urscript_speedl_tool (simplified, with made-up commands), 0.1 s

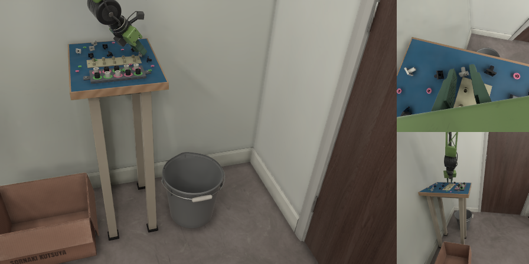R -192 585 1329, 41 81 42, 71 0 -70, 28. Camera 1401, 2 58 81, 100 -4 0

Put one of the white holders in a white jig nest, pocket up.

speedl(in_tool([-0.015, 0.001, 0.018, 0.00, 0.00, 0.00]), a=5)
rq_move(185)
